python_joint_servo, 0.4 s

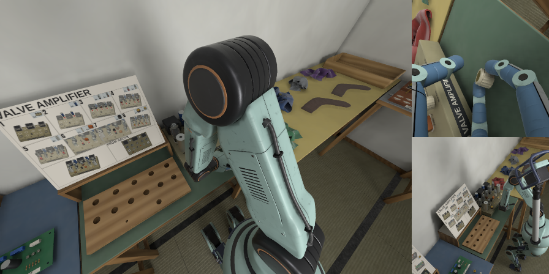R joints -15 21 143 -82 56 -2, 286 -120 36, 13 -78 -61, -2 61 -79, 32, tips 0 -32 147, 14 8 149, -22 11 152. Torso joints 184. Base. Camera 43 170 629, 55 -34 -77, -52 -85 0
arm.servo_j([-0.254, 0.370, 2.492, -1.427, 0.976, -0.029])
arm.gripper.move(0.032)
arm.move_thumb(0.000, -0.032, 0.147)
arm.move_index(0.014, 0.008, 0.149)
arm.move_middle(-0.022, 0.011, 0.152)
torso.move(0.184)
base.move(0.000, 0.000, 0.000)

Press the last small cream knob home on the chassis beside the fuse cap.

arm.servo_j([-0.345, 0.531, 2.465, -1.438, 1.187, 0.121])
arm.gripper.move(0.029)
arm.move_index(0.012, 0.007, 0.148)
arm.move_middle(-0.021, 0.010, 0.151)
